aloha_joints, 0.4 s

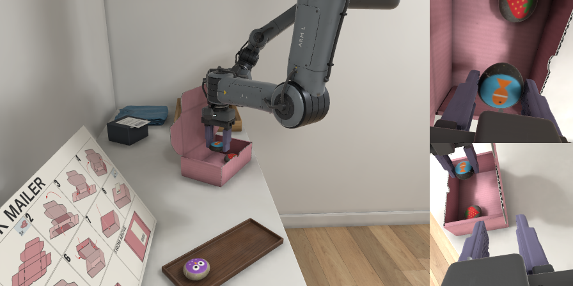R joints 48 60 -87 91 -29 29 30, 420 -201 193, 6 82 -57, 100 -7 0, 35. L joints -1 0 -29 92 -32 -92 -33, 349 29 98, 0 1 -100, -100 7 0, 51. Torso joints 727. Base. Camera -82 937 535, 40 -83 -39, -90 -44 1
[-0.014, 0.002, -0.502, 1.602, -0.560, -1.600, -0.583, 0.55, 0.831, 1.055, -1.515, 1.595, -0.508, 0.505, 0.530, 0.37, 0.727, 0.000, 0.000, 0.000]

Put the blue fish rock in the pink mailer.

[0.123, 0.020, -0.686, 1.312, -0.465, -1.376, -0.508, 0.42, 0.832, 1.056, -1.516, 1.595, -0.509, 0.506, 0.529, 0.37, 0.727, 0.000, 0.000, 0.000]
